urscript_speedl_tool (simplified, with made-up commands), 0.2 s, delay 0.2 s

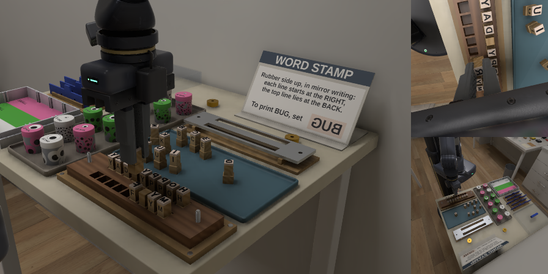R -89 248 500, 0 100 0, 58 1 82, 12. Base. Camera 333, 0 41 91, 100 -1 0

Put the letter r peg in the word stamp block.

speedl(in_tool([0.002, -0.004, 0.002, 0.00, 0.01, 0.02]), a=5)
rq_move(234)
set_base([0.000, 0.000, 0.00])
